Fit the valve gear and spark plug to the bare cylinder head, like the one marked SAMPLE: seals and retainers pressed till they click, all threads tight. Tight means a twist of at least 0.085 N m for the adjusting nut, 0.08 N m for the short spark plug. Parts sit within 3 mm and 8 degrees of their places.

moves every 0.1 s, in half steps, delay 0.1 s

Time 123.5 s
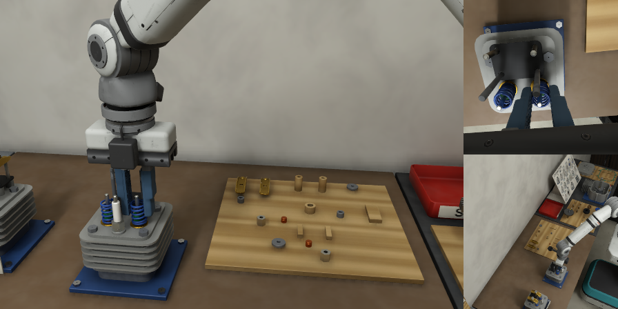C524 R467585393500600500599500487021e526480337

hold
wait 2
R500500500500500500510
R500500500500500500508
hold
hold
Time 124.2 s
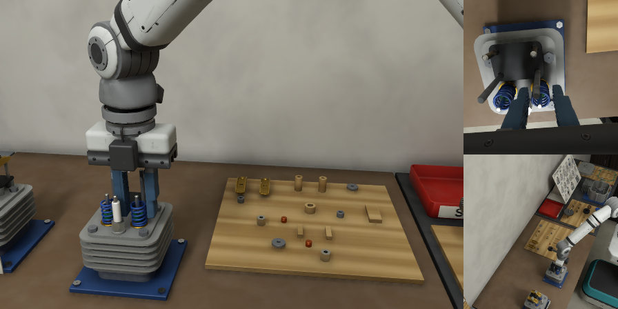C524 R467585393500600501599500487031e526480337

R500490500
R500474500
R500450500
R502428501
R512426503
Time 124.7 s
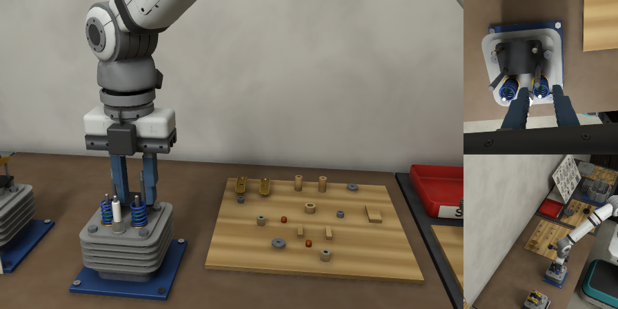C524 R467577393500600501599500487029e527478336

R527442507
R550470516500500500503
R577500523
R592526527
R596546528
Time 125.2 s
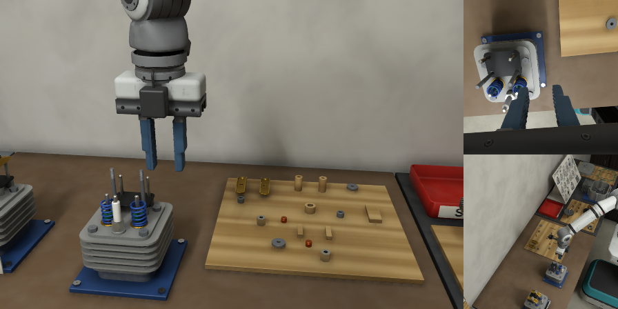C524 R480569397499600501599501487032e535472333

R594558528
R592564527
R590568527
R586572526
R581574524
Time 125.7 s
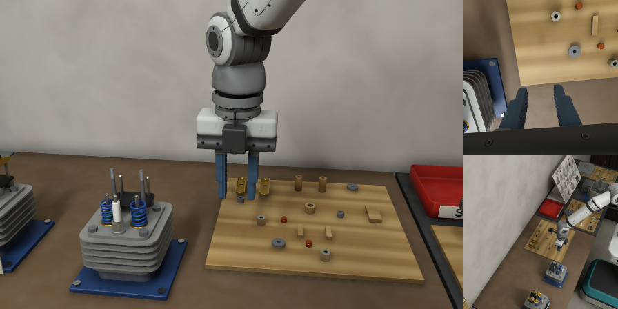C524 R505585404499600501599501487032e544472340

R573572522
R555560517
R535542509
R517524505
R506510502
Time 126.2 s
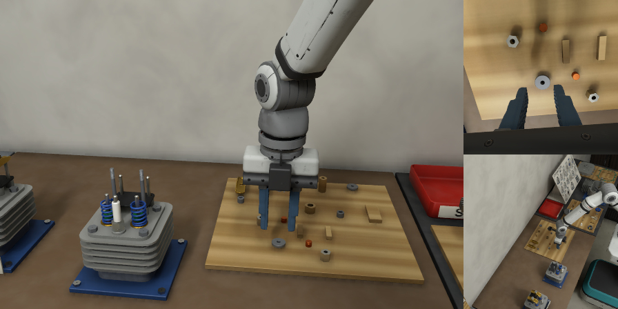C524 R520601409500600501599500487032e548477349

hold
hold
hold
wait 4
R500514500
R499528502
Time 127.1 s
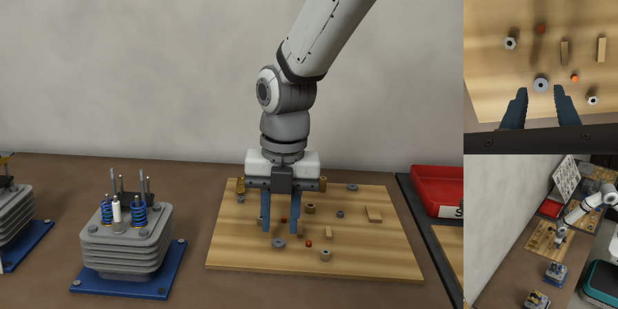C524 R520602409500600501599500487032e548477349

R501532502
R502524501
R501514498
hold
hold
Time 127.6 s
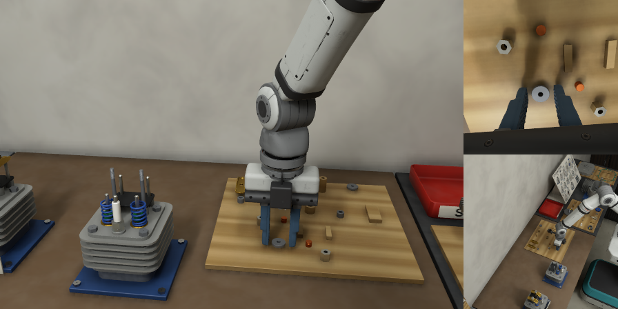C524 R520608409500600501599500487032e547481353

R500498500500500500479
hold
R500500500
hold
hold
hold
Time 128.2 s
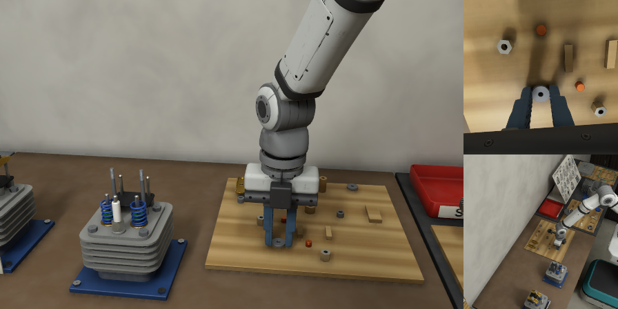C524 R520608409500600501599500487021e547481353

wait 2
R496484499
R486464496
R465438492
R445422487
R428414482
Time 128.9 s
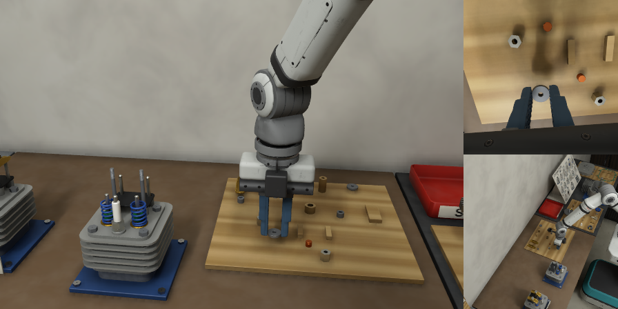C524 R517601408500600501599500487021e546477349

R418414480
R412418480
R410422480
R408426479
R404430478
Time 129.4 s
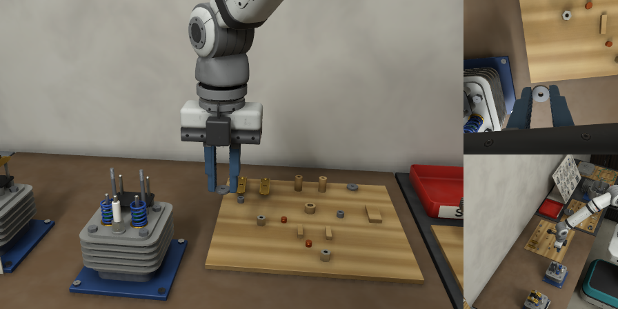C524 R495579403500600501599500487021e541472338

R399438476
R395448475
R399468476
R406490479
R426524484
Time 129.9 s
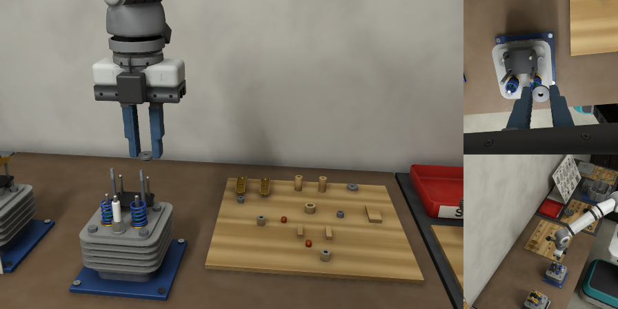C524 R468564397500600501599500487021e530476335

R449550488
R474554495499500502500
R492540498
R500522500
hold
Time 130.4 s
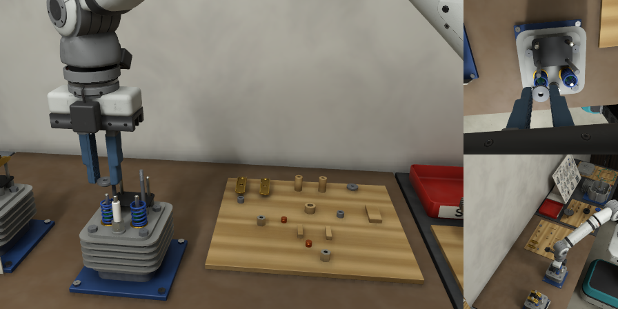C524 R456573395500600500599501487021e522483337

R500500500
hold
R500500500
R500506500
R500512500
R501516498
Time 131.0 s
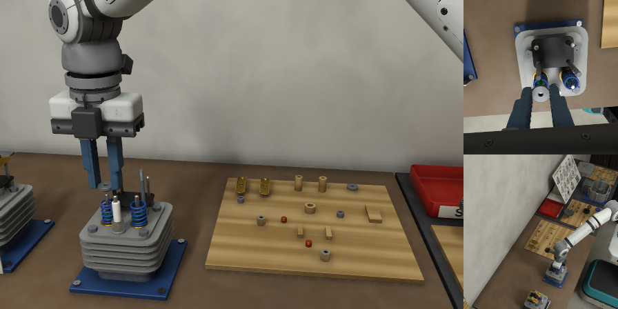C524 R456575395499600500599501487021e522483337

R501516498
R500516500
R500516500500500500510
R500510500500500500507
hold
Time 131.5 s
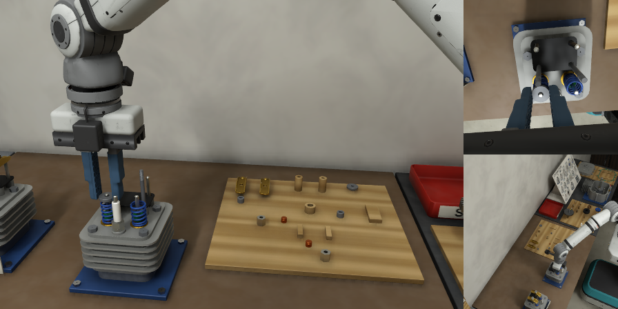C524 R456579395499600500599501487021e521485338

hold
hold
R500494500
R501490498500500500485
hold
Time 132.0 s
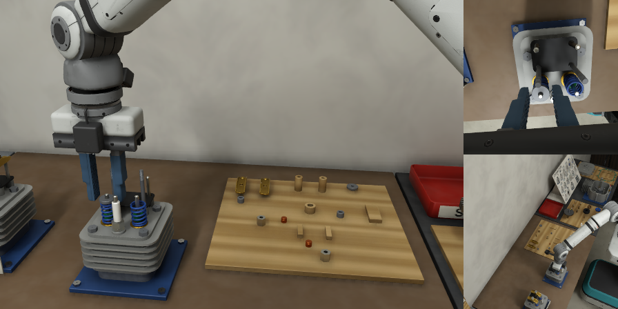C524 R456579395499600500599501487024e521485338

hold
hold
hold
R500506500
R500512500
R500514500
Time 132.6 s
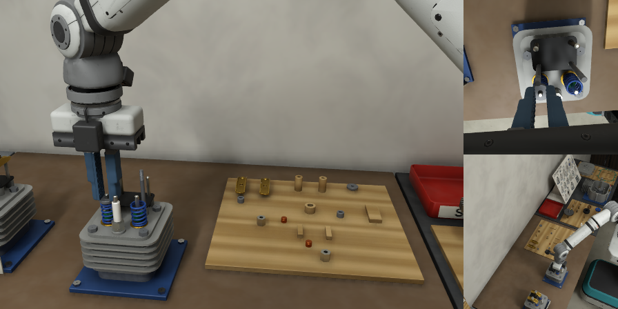C524 R456579394499600501599501487013e521485338

R500520500
R500522500
hold
R500516500
R500510500
R500502500
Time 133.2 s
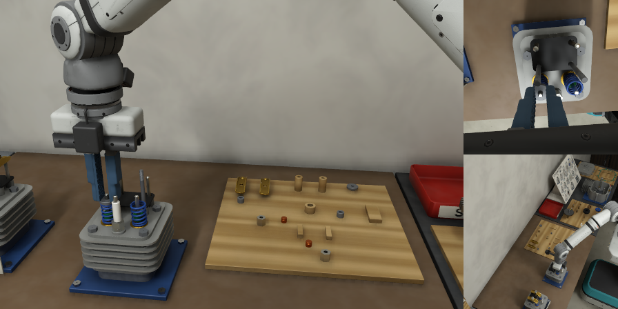C524 R456579394499600501599501487013e521485338

R500498500500500500515
R500496500
hold
hold
hold
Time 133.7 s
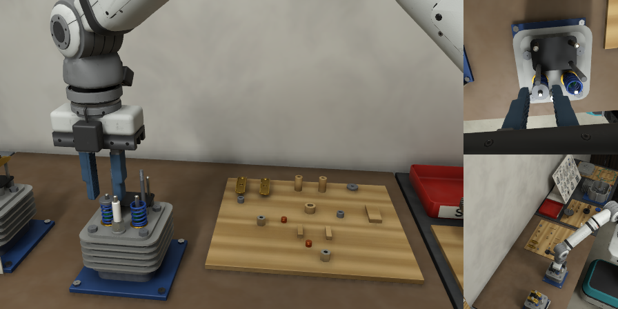C524 R456579394499600501599501487028e521484337

R500504500
R500508500500500500472
hold
R500502500
hold
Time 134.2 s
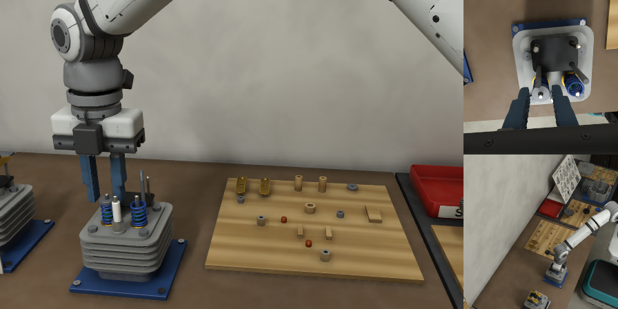C524 R456580394499600501599501487023e521485338

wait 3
R502498501
R502496501
R502494501
hold
hold
R502494501500500500510
R502494501500500500509
hold
hold
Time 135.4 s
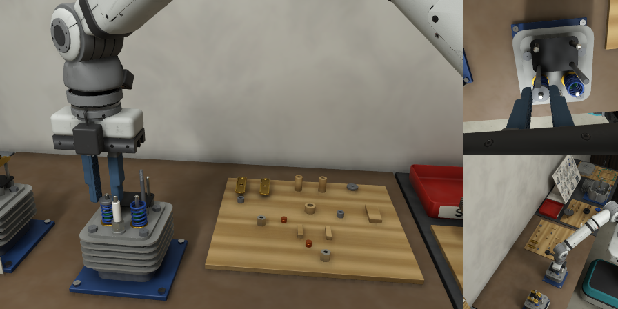C524 R456580394499600500599501487021e521485338

hold
hold
R500490500
R500470500
R507450504
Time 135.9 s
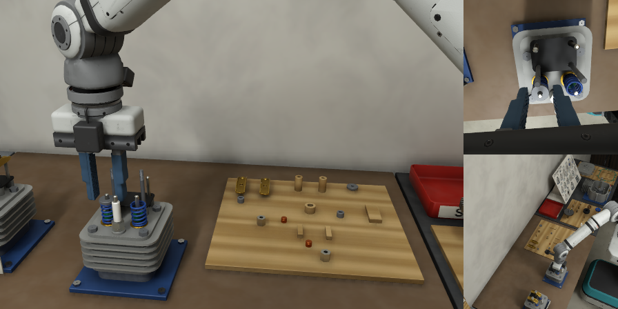C524 R456579394499600500599501487030e521484338

R523438515
R552444531
R582462549
R603484563
R610500567
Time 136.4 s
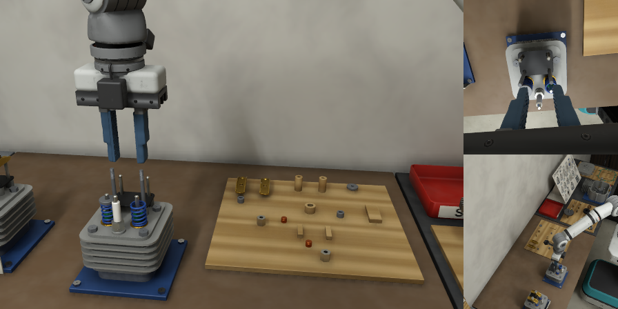C524 R467566401499600501599501487030e529478337

R608510567
R609518565
R609524565
R608528567
R609532565
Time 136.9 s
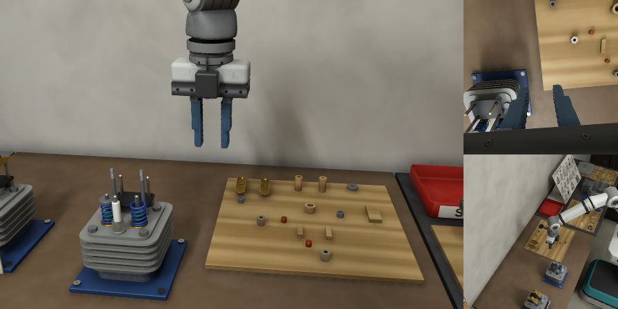C524 R496569418499600500599501487030e542476345

R607534564
R607536564
R605540564
R605544564
R603544563
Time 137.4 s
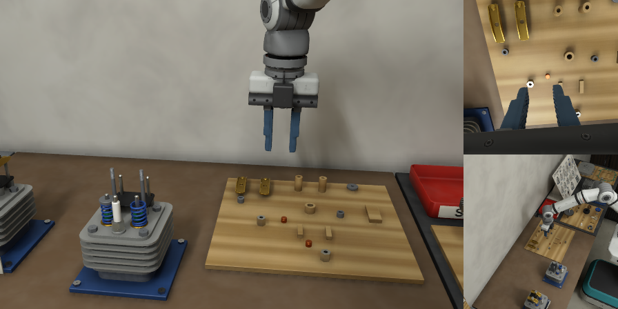C524 R524578436499600500599501487030e553481356

R601548563
R602552561
R598556558
R589558553
R569554542
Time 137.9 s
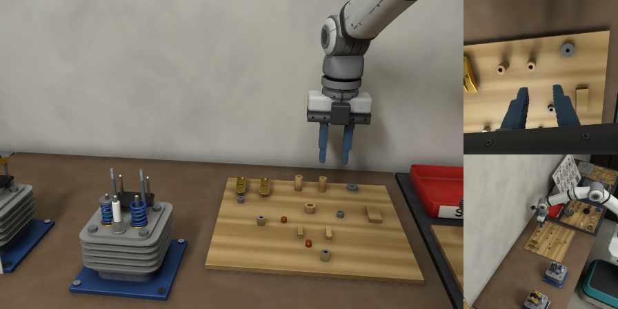C524 R552592453499600500599501487030e565493369

R543544526
R520528512
R505512504
hold
R500498500
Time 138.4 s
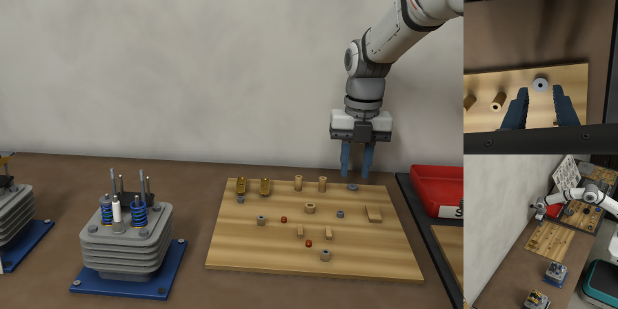C524 R562602459500600501599501487030e570502376

hold
R500506500
R498520499
R498530499
R500530500
R500520500
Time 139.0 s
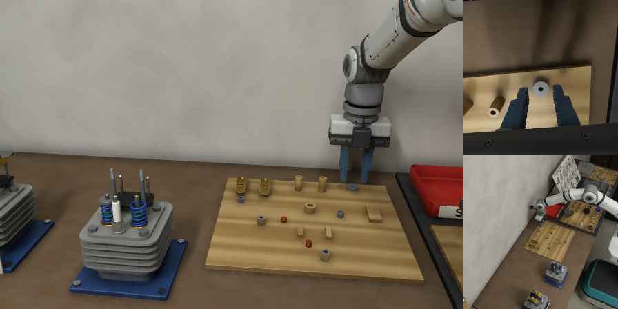C524 R562605459500600501599500487030e570504376

R500508500
hold
R501500498500500500481
hold
hold
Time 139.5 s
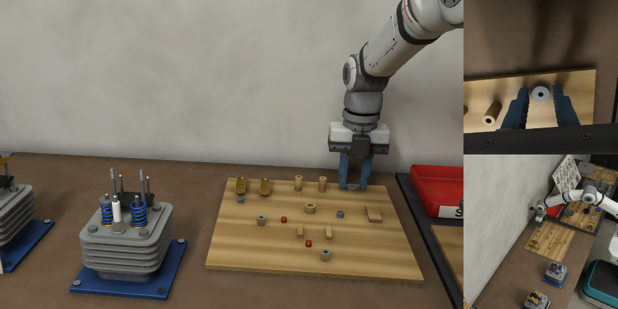C524 R562608459500600501599500487025e570506377

R500498500
hold
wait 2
R497482497
R488462491
R467442476
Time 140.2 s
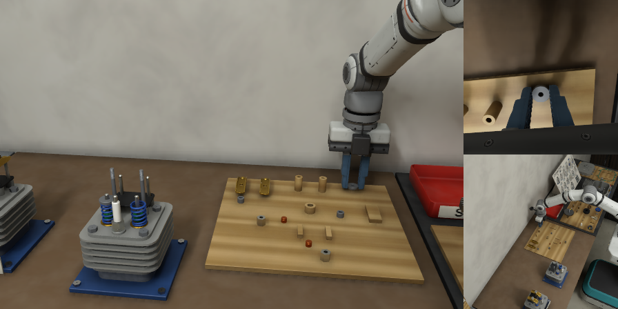C524 R562607459500600501599500487021e569505377

R446432462
R429428449
R418430442
R413436439
R411440438
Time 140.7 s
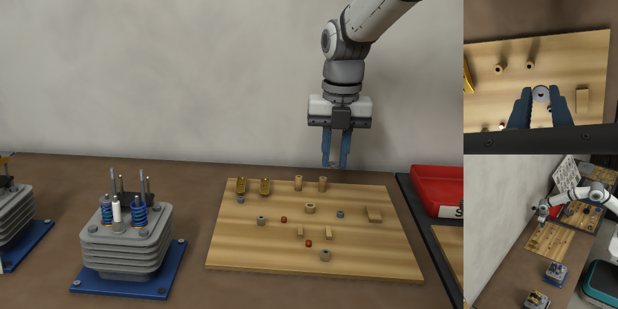C524 R547590449500600501599500487021e563490366

R410444436
R408448435
R406452435
R406454435
R406458435
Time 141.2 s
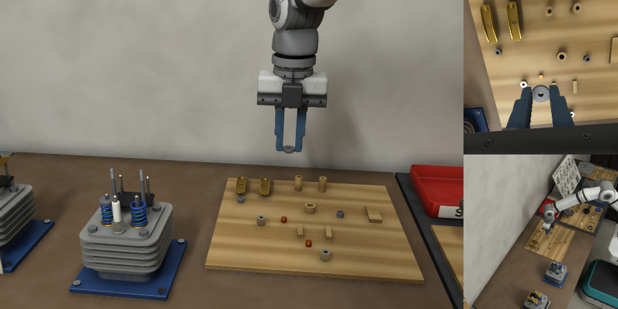C524 R523575432500600501599500487021e553478352

R406460435
R404464434
R402470432
R401476431
R401482431
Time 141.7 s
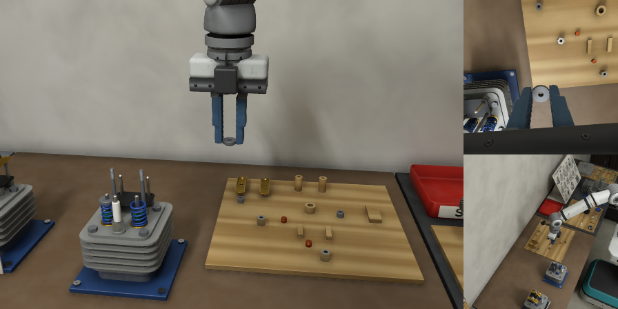C524 R497565414500600501599500487021e544473341

R401494429
R404508432
R418532442
R439550458
R467550476
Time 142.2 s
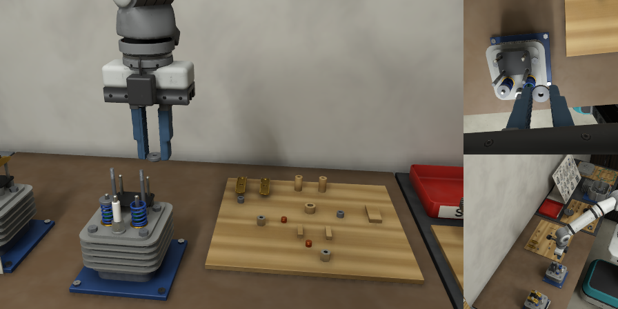C524 R472566396500600501599500487021e532474334

R486538490
R497520497
hold
hold
hold
